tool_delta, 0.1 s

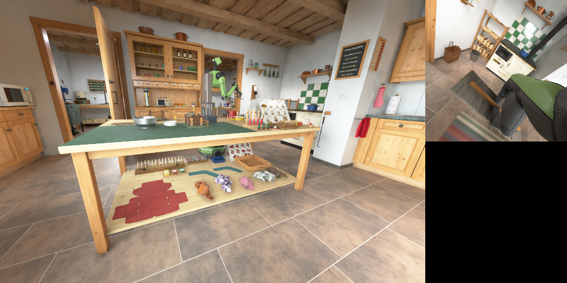R 475 -77 2666, 1 100 0, 90 0 43, 0, tips 17 35 106, 19 55 108, 7 44 65, -10 43 57. Base. Camera 988, 1 27 96, 100 -2 0

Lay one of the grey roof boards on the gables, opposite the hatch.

R500500500t501503499i501496497m500500500r500500500 B440500494
